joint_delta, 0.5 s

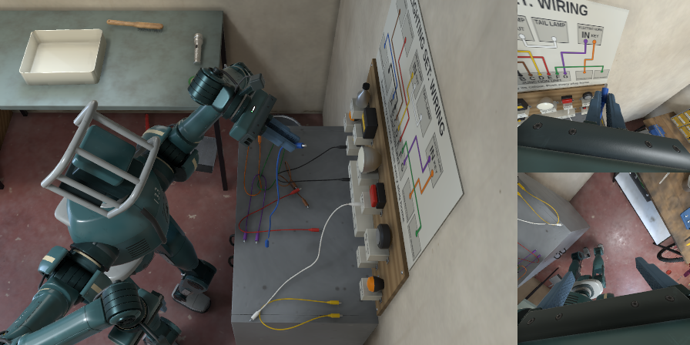R joints 160 49 -118 100 -42 110 -131, 323 -252 1339, 0 0 -100, 0 -100 0, 110. L joints 144 31 -73 80 77 -103 48, 444 186 1578, 90 8 -44, 8 -100 -1, 11. Torso joints 452. Base. Camera 671 -365 2421, -26 46 -85, 88 47 -1

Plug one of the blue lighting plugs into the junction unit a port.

R500500500501500500501500 L515480489465505505489489 B500500500
